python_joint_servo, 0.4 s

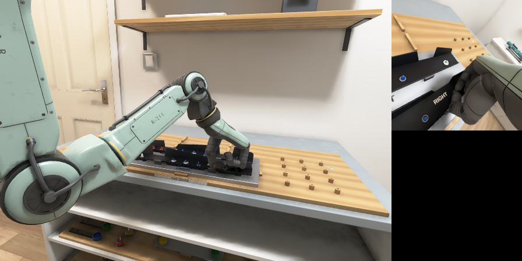R joints 8 -2 121 -18 -88 32, 518 -108 32, 0 5 -100, 72 -69 -4, 0, tips 22 42 128, 25 67 129, 8 52 89, -13 49 79. Torso joints 679. Base. Camera -8 -375 312, 78 56 -27, 59 -81 3
arm.servo_j([0.147, -0.039, 2.106, -0.309, -1.535, 0.553])
arm.gripper.move(0.000)
arm.move_thumb(0.022, 0.042, 0.128)
arm.move_index(0.025, 0.067, 0.129)
arm.move_middle(0.008, 0.052, 0.089)
arm.move_ring(-0.013, 0.049, 0.079)
torso.move(0.679)
base.move(0.000, 0.000, 0.000)

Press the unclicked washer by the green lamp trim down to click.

arm.servo_j([0.145, -0.053, 2.058, -0.311, -1.484, 0.571])
arm.move_thumb(0.023, 0.050, 0.126)
arm.move_index(0.026, 0.061, 0.127)
arm.move_middle(0.008, 0.052, 0.085)
arm.move_ring(-0.013, 0.049, 0.074)
torso.move(0.678)
